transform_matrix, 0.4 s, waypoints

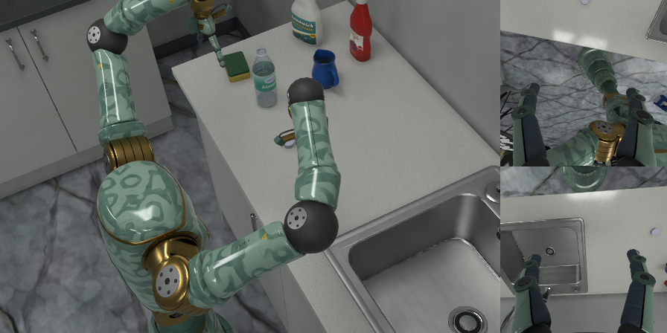R 357 -30 333, 0 0 -100, 0 100 0, 83, tips 0 -49 96, 0 49 97. L 286 283 407, -1 -6 -100, 13 -99 5, 83, tips 0 50 96, 0 -49 97. Camera -1 -778 1330, 19 61 -77, 90 -42 -11
right matrix: -1.000 -0.001 -0.001 0.357 -0.001 1.000 -0.002 -0.030 0.001 -0.002 -1.000 0.333; gripper: 0.083; thumb: 0.000 -0.049 0.096; index: 0.000 0.049 0.097
left matrix: 0.992 0.127 -0.010 0.286 0.127 -0.990 -0.056 0.283 -0.017 0.055 -0.998 0.407; gripper: 0.083; thumb: 0.000 0.050 0.096; index: 0.000 -0.049 0.097

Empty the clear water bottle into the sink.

right matrix: -1.000 -0.001 0.000 0.357 -0.001 1.000 -0.002 -0.030 0.000 -0.002 -1.000 0.332
left matrix: 0.803 0.596 -0.008 0.315 0.571 -0.774 -0.272 0.303 -0.168 0.214 -0.962 0.377
